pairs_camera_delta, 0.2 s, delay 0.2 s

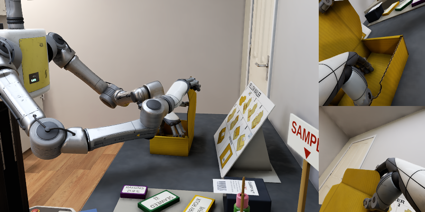R 115 -41 1222, 55 20 81, 37 -93 -1, 48, tips 13 19 134, 24 83 135, 7 83 135, -11 83 131. L 41 150 1365, 1 97 26, -70 -18 69, 75, tips 11 -6 134, 24 -96 135, 6 -99 135, -12 -100 132. Base. Camera 1275, -1 -97 -26

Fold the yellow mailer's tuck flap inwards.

R: position x=-7 y=+6 z=+4 rotation rx=-3.4 ry=+3.3 rz=-17.1 grip=-1 thumb thumb_x=+0 thumb_y=+0 thumb_z=+0 index index_x=+1 index_y=-1 index_z=+0 middle middle_x=+0 middle_y=-1 middle_z=+0 ring ring_x=+0 ring_y=-1 ring_z=+0 | L: position x=-1 y=+10 z=+3 rotation rx=+0.1 ry=-0.1 rz=+0.3 grip=-1 thumb thumb_x=+0 thumb_y=+0 thumb_z=+1 index index_x=+0 index_y=-1 index_z=+0 middle middle_x=+0 middle_y=+1 middle_z=+1 ring ring_x=+0 ring_y=+0 ring_z=+0 | base forward=+0 left=+0 turn_left=+0.0
